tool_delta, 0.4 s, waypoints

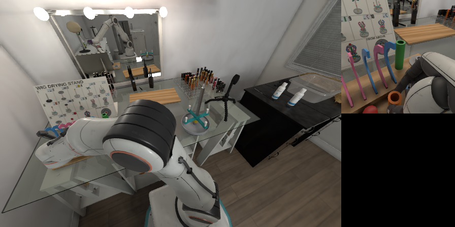R -466 582 381, -46 86 24, 46 0 89, 10, tips 21 44 176, 22 89 178, 9 62 99, -14 57 88, -30 57 79. Base. Camera 632, 0 69 72, 100 0 0

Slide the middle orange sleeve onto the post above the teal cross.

R502500497500500500490t503530489i505470489m500500495r500501495l500501496 B500500500
